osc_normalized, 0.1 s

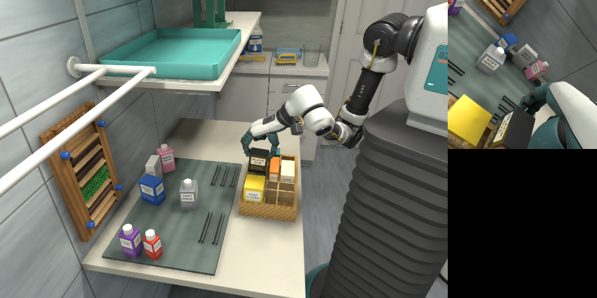R 309 -363 179, -5 -14 -99, 60 -80 8, 53, tips 15 13 124, 24 81 126, 6 81 125, -10 43 56, -22 42 51. Base. Camera 908 160 696, -55 -64 -54, -75 67 -2

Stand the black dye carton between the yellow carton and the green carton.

[0.004, 0.001, -0.066, 0.000, 0.000, 0.000, 0.20, 0.000, 0.000, 0.000, 0.000, 0.000, 0.000, 0.000, 0.000, 0.000, 0.000, 0.000, 0.000, 0.000, 0.000, 0.000, 0.000, 0.000, 0.000]
